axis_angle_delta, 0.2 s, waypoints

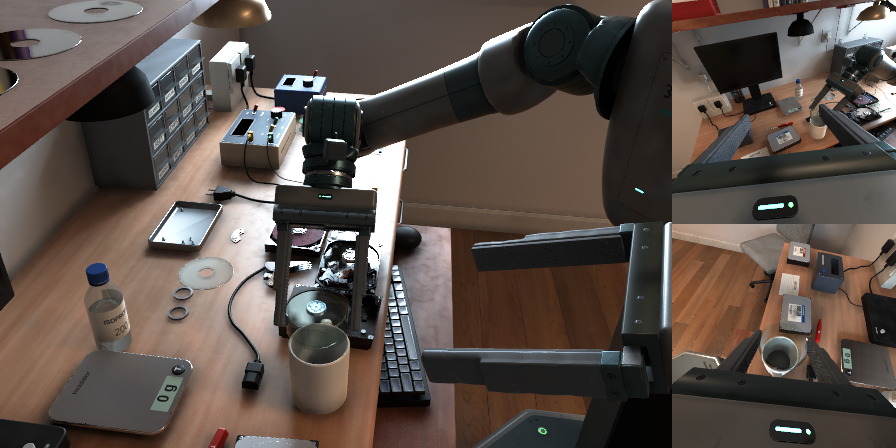R 521 -229 141, 47 53 -71, 75 -67 0, 82. L 547 11 343, 43 -82 -38, -88 -47 3, 128. Camera 856 245 658, -51 -67 -54, -80 60 1

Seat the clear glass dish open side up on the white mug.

right position: 0.0 0.0 -1.1; gripper: 7.2
left rotation: -0.74 -0.66 -0.12 0.1
